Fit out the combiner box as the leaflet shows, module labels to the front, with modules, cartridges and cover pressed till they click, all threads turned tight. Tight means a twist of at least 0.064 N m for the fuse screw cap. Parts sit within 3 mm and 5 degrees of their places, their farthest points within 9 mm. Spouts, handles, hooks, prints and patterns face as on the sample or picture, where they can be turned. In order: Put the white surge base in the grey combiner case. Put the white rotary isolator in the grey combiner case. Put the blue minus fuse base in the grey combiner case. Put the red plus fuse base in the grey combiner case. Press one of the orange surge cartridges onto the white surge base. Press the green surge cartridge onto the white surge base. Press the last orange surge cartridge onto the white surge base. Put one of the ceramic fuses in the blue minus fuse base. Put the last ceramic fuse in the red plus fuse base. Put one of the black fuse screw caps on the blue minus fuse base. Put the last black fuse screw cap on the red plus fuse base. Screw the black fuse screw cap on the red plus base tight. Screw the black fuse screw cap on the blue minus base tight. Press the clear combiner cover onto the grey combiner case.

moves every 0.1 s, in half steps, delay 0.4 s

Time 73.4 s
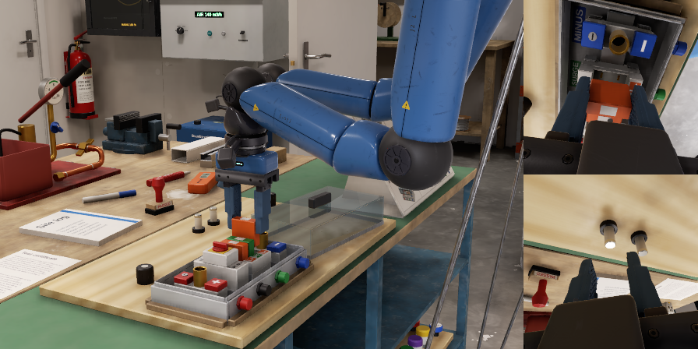C515 R477601619457590495512500401035e577550594 L492600546500600500587500451044e551557494

L502514500
L502518500
L500522498
L500524498
L502526500
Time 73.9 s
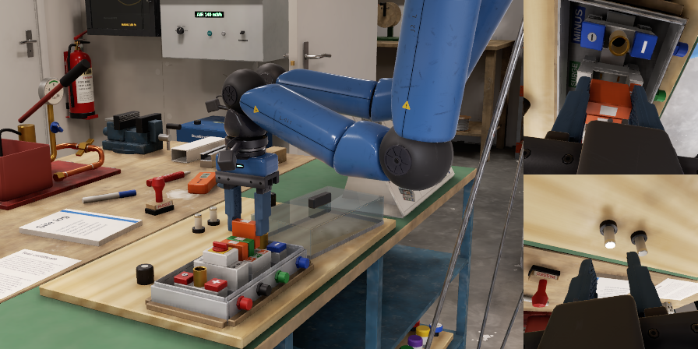C515 R477601619457590495512500401035e577550594 L492602546500600500587500451044e551557494

L502528500
L500532498
L500534498
L500536498
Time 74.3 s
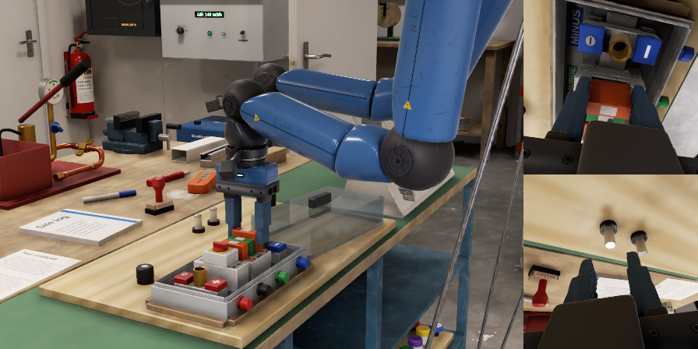C515 R477601619457590495512500401035e577550594 L492606546500600500587500451044e551557493

L500538498
L500540498
hold
hold
